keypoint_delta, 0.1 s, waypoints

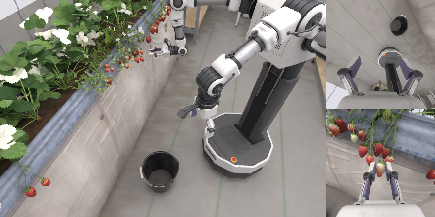R -83 828 1249, -98 17 6, 1 -25 97, 25. L 141 631 473, 0 100 0, -45 0 89, 96. Camera 1752, 0 75 66, 100 0 0

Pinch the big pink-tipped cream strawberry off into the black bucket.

R519503497501499507501501498 L500500500499500501499500501
